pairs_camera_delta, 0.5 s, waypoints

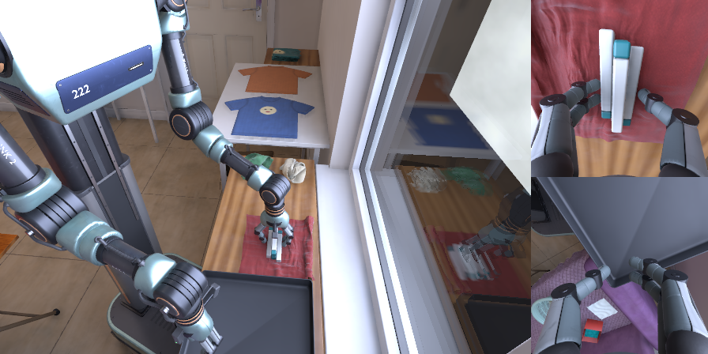R -150 371 681, -1 75 66, 88 33 -35, 26, tips 0 -22 145, 12 21 147, -12 21 147. L 30 212 1014, 1 75 66, -100 -4 6, 52, tips 0 35 145, 12 -34 147, -12 -34 147. Base. Camera 846, 1 -75 -66

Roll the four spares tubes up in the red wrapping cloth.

R: position x=+0 y=+0 z=+0 rotation rx=+0.0 ry=+0.0 rz=+0.0 grip=+1 thumb thumb_x=+0 thumb_y=+0 thumb_z=+0 index index_x=+0 index_y=+0 index_z=+0 middle middle_x=+0 middle_y=+0 middle_z=+0 | L: position x=-40 y=-39 z=+45 grip=+1 thumb thumb_x=+0 thumb_y=+0 thumb_z=+0 index index_x=+0 index_y=+0 index_z=+0 middle middle_x=+0 middle_y=+0 middle_z=+0 | base forward=+0 left=+0 turn_left=+0.0
